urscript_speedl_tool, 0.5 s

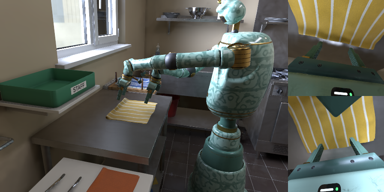R 37 454 1209, -28 96 7, 25 0 97, 85. L -135 454 1256, -28 96 8, -25 0 -97, 84. Base. Camera 1413, 1 34 94, 100 -3 0

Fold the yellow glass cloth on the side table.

speedl(in_tool([-0.020, 0.001, 0.069, 0.00, 0.00, 0.00]), a=5) # right
rq_move(57) # right
speedl(in_tool([0.021, 0.000, 0.070, 0.00, 0.00, 0.00]), a=5) # left
rq_move(60) # left
set_base([0.000, 0.001, 0.000])
